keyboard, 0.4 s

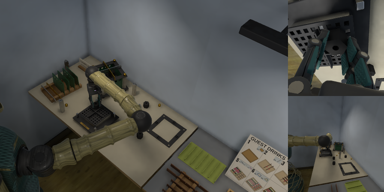R -207 1443 1298, 7 98 -19, 94 0 34, 36. Base. Camera 2332, 6 72 69, 100 -8 0

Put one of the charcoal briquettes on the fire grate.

> a1 r1 z12
